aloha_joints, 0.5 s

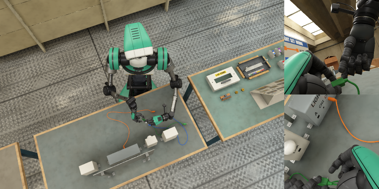R joints 49 12 -38 107 29 -99 124, 534 32 139, 22 77 -60, 52 -61 -59, 15, tips 15 26 124, 15 68 125, 6 44 75, -10 40 66, -22 39 60. L joints 31 28 -19 85 125 -56 -66, 544 66 126, 12 -87 -48, -37 40 -84, 1, tips 18 -35 125, 16 -58 125, 7 -45 62, -10 -43 56, -22 -42 51. Torso joints 259. Base. Camera 1018 48 1948, -37 -1 -93, 0 100 -1
[0.533, 0.489, -0.332, 1.492, 2.175, -0.973, -1.151, 0.01, 0.018, -0.035, 0.125, 0.016, -0.058, 0.125, 0.007, -0.045, 0.062, -0.010, -0.043, 0.056, -0.022, -0.042, 0.051, 0.849, 0.215, -0.663, 1.871, 0.502, -1.725, 2.157, 0.16, 0.015, 0.026, 0.124, 0.015, 0.068, 0.125, 0.006, 0.044, 0.075, -0.010, 0.040, 0.066, -0.022, 0.039, 0.060, 0.259, 0.000, 0.000, 0.000]

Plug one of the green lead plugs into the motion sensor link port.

[0.534, 0.488, -0.332, 1.492, 2.175, -0.973, -1.150, 0.00, 0.019, -0.049, 0.120, 0.018, -0.045, 0.120, 0.007, -0.045, 0.063, -0.010, -0.042, 0.056, -0.021, -0.041, 0.051, 0.861, 0.224, -0.705, 1.852, 0.513, -1.692, 2.180, 0.16, 0.015, 0.026, 0.124, 0.015, 0.068, 0.125, 0.006, 0.044, 0.074, -0.010, 0.040, 0.066, -0.021, 0.039, 0.060, 0.259, 0.000, 0.000, 0.000]
